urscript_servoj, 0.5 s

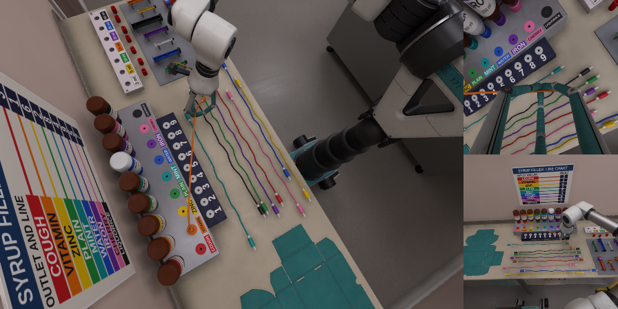R joints 100 70 -101 105 -98 73 11, 544 -334 125, 28 0 -96, -87 -42 -26, 0, tips 0 -3 201, 3 4 201, -5 3 201. Torso joints 391. Base. Camera 624 -16 784, -18 -20 -96, -88 48 7
servoj([1.7465, 1.2287, -1.7676, 1.8292, -1.7063, 1.2748, 0.1872])
rq_move(255)
set_thumb([0.000, -0.003, 0.201])
set_index([0.003, 0.004, 0.201])
set_middle([-0.005, 0.003, 0.201])
set_torso([0.391])
set_base([0.000, 0.000, 0.0000])

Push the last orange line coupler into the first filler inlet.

rq_move(241)
set_thumb([0.000, 0.009, 0.196])
set_index([-0.012, -0.007, 0.194])
set_middle([0.009, -0.005, 0.195])
set_base([0.000, 0.000, 0.0001])
